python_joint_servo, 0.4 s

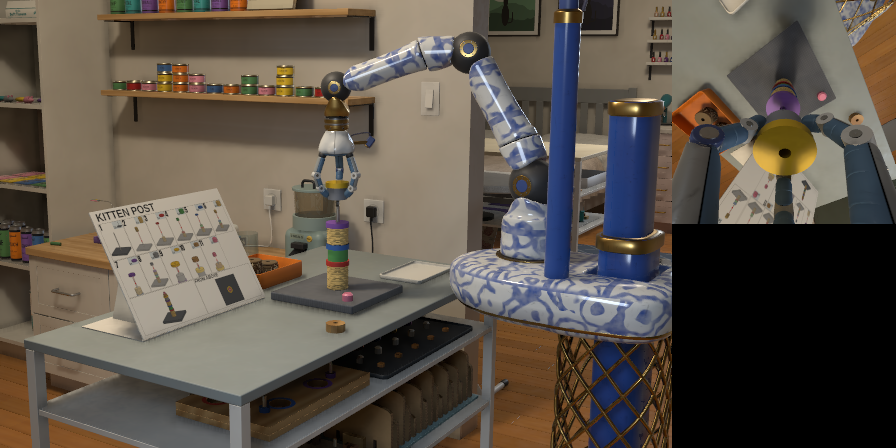R joints 8 25 32 90 -14 70 -91, 515 126 270, -1 -1 -100, -46 89 0, 43, tips 0 -30 146, 26 15 146, -25 14 146. Torso joints 510. Base. Camera -749 2000 620, 55 -81 -19, -83 -56 0
arm.servo_j([0.135, 0.434, 0.551, 1.565, -0.241, 1.220, -1.585])
arm.gripper.move(0.043)
arm.move_thumb(0.000, -0.030, 0.146)
arm.move_index(0.026, 0.015, 0.146)
arm.move_middle(-0.025, 0.014, 0.146)
torso.move(0.510)
base.move(0.000, 0.000, 0.000)

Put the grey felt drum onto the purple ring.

arm.servo_j([0.133, 0.443, 0.548, 1.584, -0.247, 1.193, -1.580])
arm.gripper.move(0.028)
arm.move_thumb(0.000, -0.021, 0.144)
arm.move_index(0.016, 0.009, 0.143)
arm.move_middle(-0.015, 0.008, 0.142)
